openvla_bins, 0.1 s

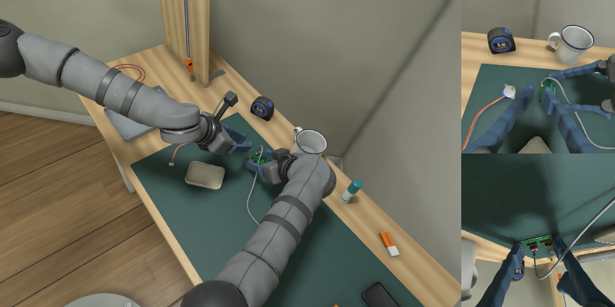R 83 17 846, -35 -13 93, -90 32 -30, 53. L 35 -29 804, 55 13 82, 51 72 -46, 14. Camera 1496, 7 -58 -81

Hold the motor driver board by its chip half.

128 128 128 128 128 128 132 127 129 127 124 131 128 37
